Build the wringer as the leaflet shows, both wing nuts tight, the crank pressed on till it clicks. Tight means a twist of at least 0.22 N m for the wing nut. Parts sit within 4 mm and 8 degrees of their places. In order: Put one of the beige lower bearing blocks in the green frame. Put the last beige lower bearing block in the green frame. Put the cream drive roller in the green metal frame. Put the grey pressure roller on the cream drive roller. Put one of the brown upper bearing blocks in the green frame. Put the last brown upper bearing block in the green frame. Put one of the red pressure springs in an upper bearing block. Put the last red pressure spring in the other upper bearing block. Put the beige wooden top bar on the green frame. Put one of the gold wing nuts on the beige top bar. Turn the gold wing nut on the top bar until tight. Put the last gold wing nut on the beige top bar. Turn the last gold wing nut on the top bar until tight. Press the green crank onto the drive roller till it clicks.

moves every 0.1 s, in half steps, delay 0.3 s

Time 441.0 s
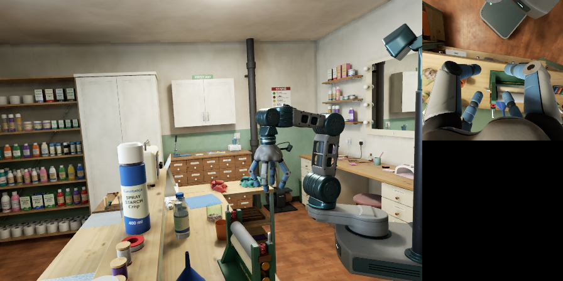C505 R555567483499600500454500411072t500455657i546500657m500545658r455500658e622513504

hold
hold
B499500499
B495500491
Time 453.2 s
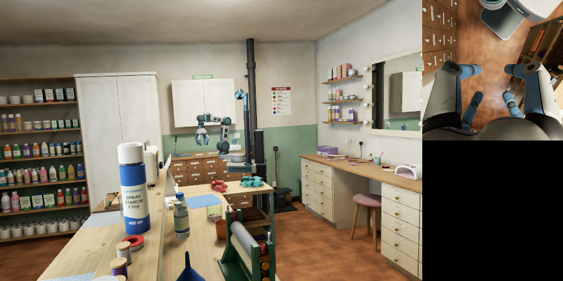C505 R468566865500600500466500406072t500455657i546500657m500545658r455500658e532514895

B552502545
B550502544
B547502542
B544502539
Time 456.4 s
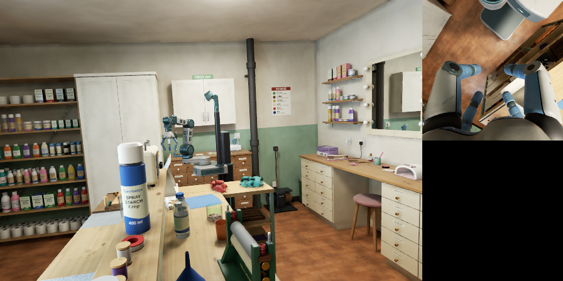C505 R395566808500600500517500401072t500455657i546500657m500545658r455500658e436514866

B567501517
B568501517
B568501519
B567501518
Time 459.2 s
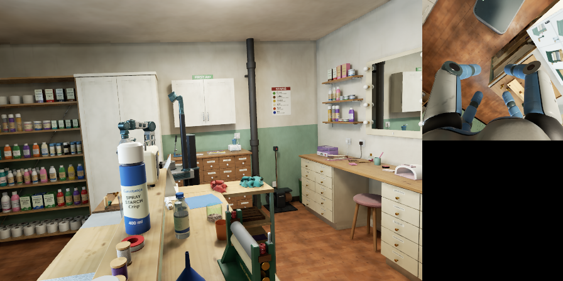C505 R319573742500600501519501402072t500455657i546500657m500545658r455500658e353513805

R508544395496526505500
R510546396496526505500
R514548395496528505500
R515548398496530507500
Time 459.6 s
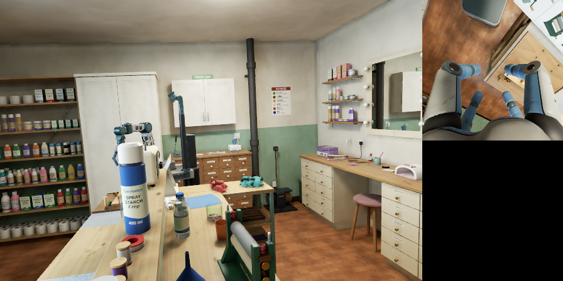C505 R318582720499600501501501400072t500455657i546500657m500545658r455500658e350515785

R519550399496530507500
R523554400496532507500
R526558403496534507500
R527558408493534508500
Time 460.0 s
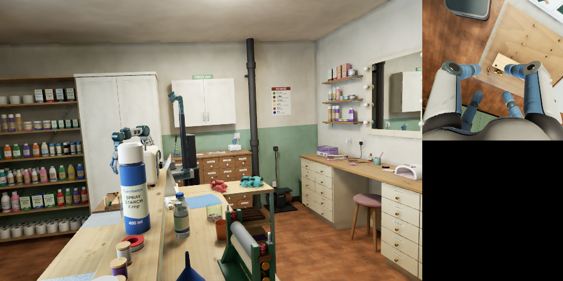C505 R320592699496600500480499402072t500455657i546500657m500545658r455500658e350522765

R525554418493532508500
R523548430494528506500
R517534449494522504500
R511522468497514503500
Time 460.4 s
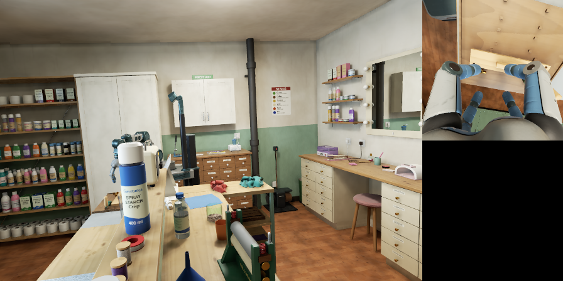C505 R325604678492600499458496410072t500455657i546500657m500545658r455500658e354534746

R504508487
R502502494
hold
R500500500
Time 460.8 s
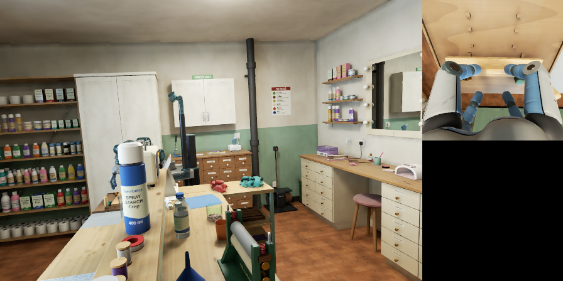C505 R329611667489599498444492418072t500455657i546500657m500545658r455500658e359545735

hold
hold
R500502500t500506500i494500500m500494500r506500500
R500506500t500512500i488500500m500488500r512500500
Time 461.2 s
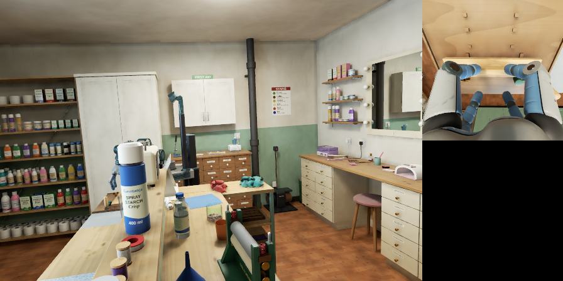C505 R329612667488599498443492418072t500455657i546500657m500545658r455500658e360546734

R499510502t500512500i488500500m500488500r512500500
R499514502t500510500i489500500m500489500r511500500
R497518501497502501500t500506498i491500497m500491497r509500497
R498522499t500503500i496500500m500496500r504500500
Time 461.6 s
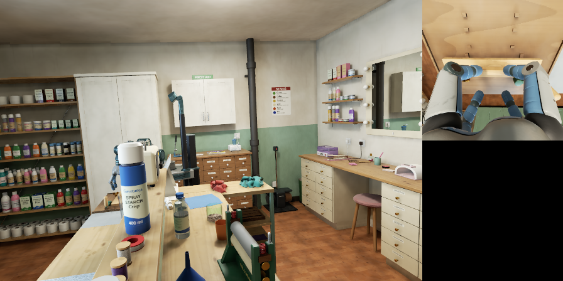C505 R329613667488599498443492418061t500460657i541500657m500540658r460500658e360546734

R497524501t500506498i492500497m500491497r509500497
R500526500t500512496i483500493m500482493r518500493
R500526500t500501499i497500499m500497499r503500499
R500526500t500495502i506500503m500507503r493500503
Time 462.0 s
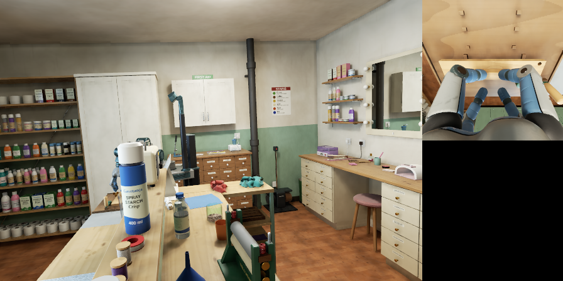C505 R329616667487599498443491419039t500471656i529500656m500529656r471500656e358544736

R500526500r488500505
R500520500t500496502
R500514500m500503501
R500506500
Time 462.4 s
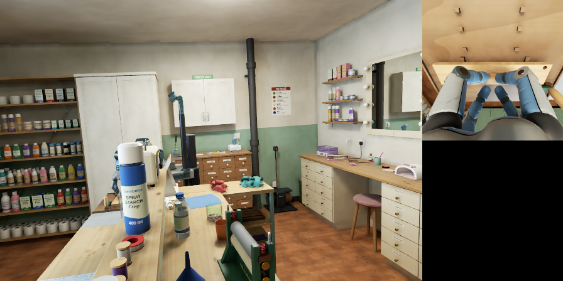C505 R329622667487599498443491419029t500474655i523500654m500522655r478500655e357545736

hold
R500500500
hold
hold
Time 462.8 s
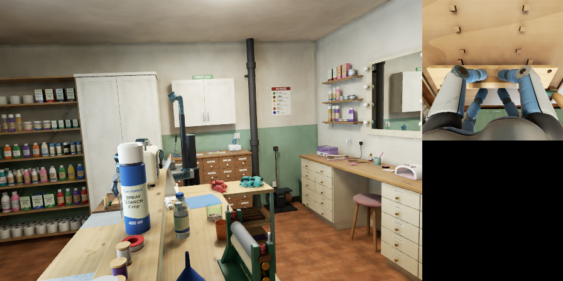C505 R329625667487599498443491419039t500471657i529500657m500529657r471500658e356546736

Rt500505500i496500500m500495500r505500500
hold
Rt500505500i496500500m500495500r506500500
Rt500505500i496500500m500495500r506500500
Rt500505500i496500500m500495500r505500500
Rt500499500i496500500m500499500r501500500
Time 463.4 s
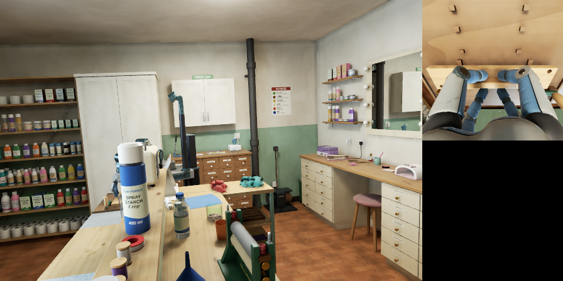C505 R329626667488599497443491419033t500474657i526500657m500526657r474500658e356546736

Rt500504498i495500498m500494497r507500497
Rt500513493i483500491m500481490r520500489
Rt500521489i472500484m500471483r530500482
Rt500521489i470500482m500469481r532500480
hold
Rm500471482r530500481
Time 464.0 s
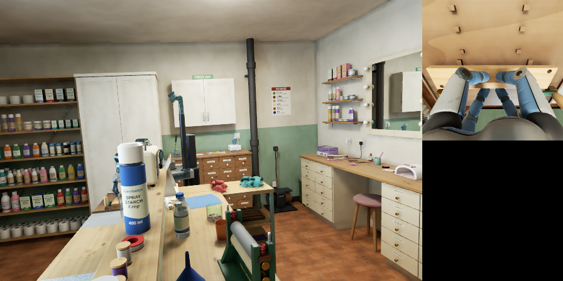C505 R329626667488599498443491419024t500478657i522500657m500521657r479500657e356546736

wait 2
R499496502
R499492502
R499480504
R497464509500498500500
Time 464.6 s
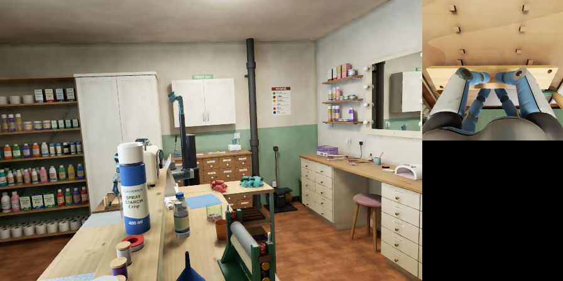C505 R329626667488599497443491419021t500480656i521500656m500520656r480500657e356546736

R491446527499494502500
R487434544497490503500
R481428563497486503500
R477428577497482503500
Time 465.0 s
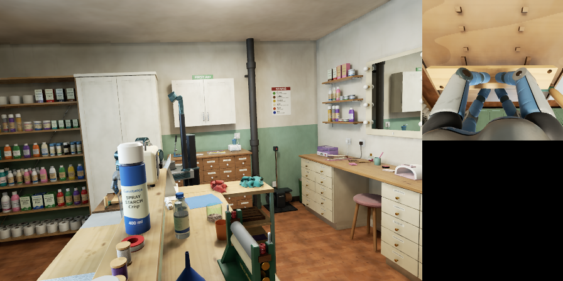C505 R328620668487599497444491418022t500480656i521500656m500520656r480500657e356544737

R474430584496480505500
R473430586496480505500
R475432589498480506500
R475432589498480506500
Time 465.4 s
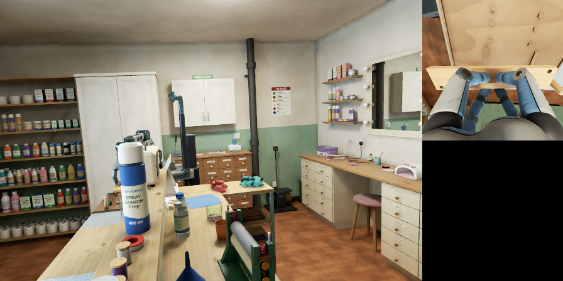C505 R324606682485599492454486412021t500480656i521500656m500520656r480500657e354529751

R473432588497480508500
R473430588497480508500
R473432586497480508500
R473432586497480508500
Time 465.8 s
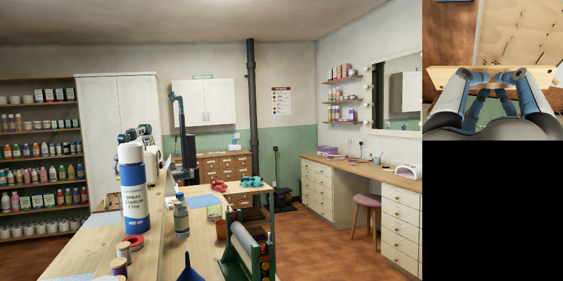C505 R319592700482597486468481407021t500480656i521500656m500520656r480500657e354518773

R473432588495480509500
R473430588492480510500
R473430588492480510500
R473432586496482511500
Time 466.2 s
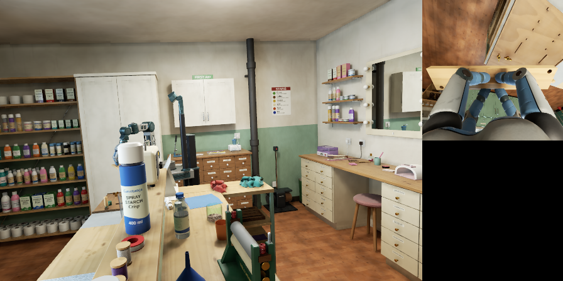C505 R313577718478596480484476404021t500480656i521500656m500520656r480500657e355513794

R477440577501484509500
R481448563507486504500
R485464544506490502500
R489478526504494501500
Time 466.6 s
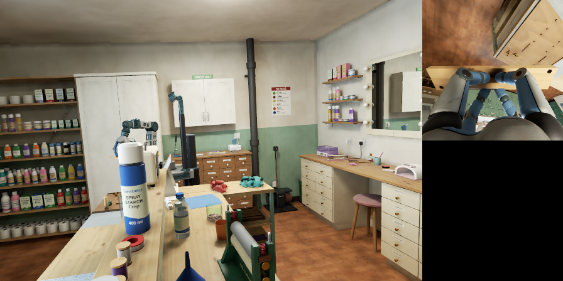C505 R307563736474593472499471404021t500480656i521500656m500520656r480500657e358514814

R494488513
hold
hold
hold
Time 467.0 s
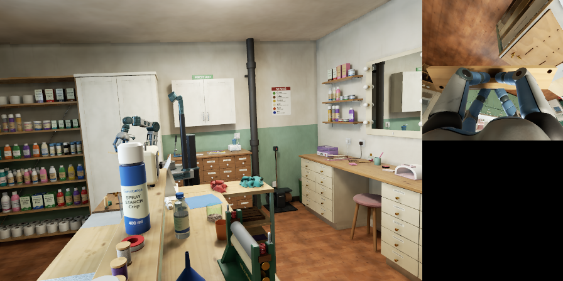C505 R305557745475593473506474404021t500480656i521500656m500520656r480500657e360515819

Rt500519490i471499482r530499482
B497500498
B492500496
B487500493
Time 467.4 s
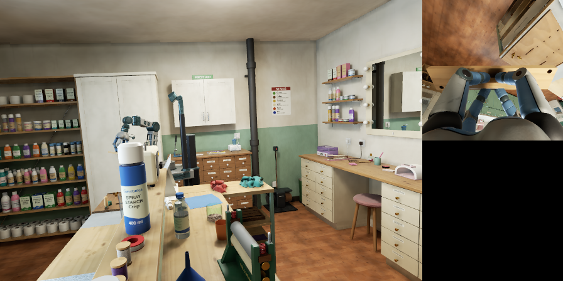C505 R305556745475593473506474404021t500480656i521500656m500520656r480500657e360515818

R501498503499500502500 B482500490
B476500488
B471500485
B466501483
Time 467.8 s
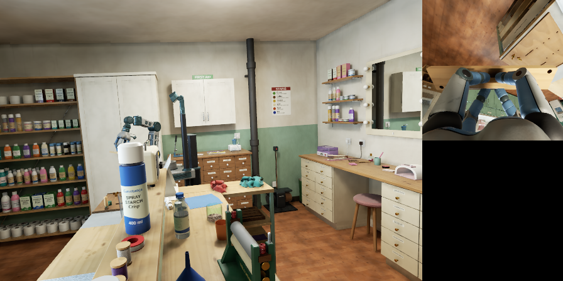C505 R307556748474593474505474404021t500480656i521500656m500520656r480500657e363515820

R502498501 B461501480
R501498503i471499481r530499482 B456501479
Ri471499481r530499482 B452501477
Ri471499481r530499482 B448501474
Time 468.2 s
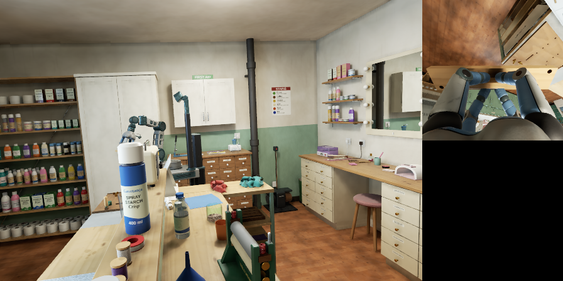C505 R315557758472593475500474403021t500480656i521500656m500520656r480500657e374515827

Ri471499482r530499482 B444501473
Ri471499482r530499482 B440502471
Ri471499482r530499482 B437502468
Ri471499482r530499482 B435502468
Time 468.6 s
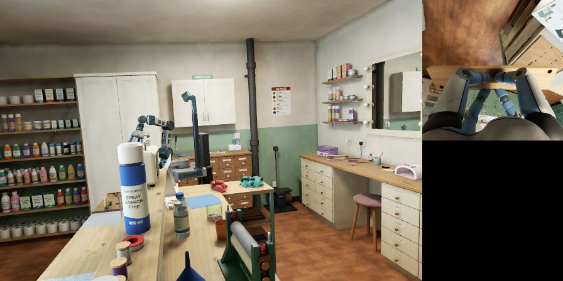C505 R329557773471593477493474404021t500480656i521500656m500520656r480500657e392515837

Ri471499482r530499482 B432502468
Ri471499482r530499482 B430502466
Ri471499482r530499482 B428502465
Ri471499482r530499482 B427503464
